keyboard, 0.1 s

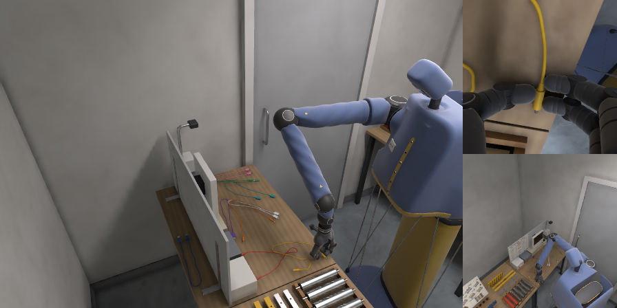R 420 1387 1119, 5 100 -2, 82 -3 57, 7, tips 0 -16 158, 15 14 160, -15 14 161. Base. Camera 1389, -2 56 83, 100 3 0

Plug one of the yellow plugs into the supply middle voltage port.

> x5 thumb 0 -2 0 index 0 -1 0 middle 0 1 0
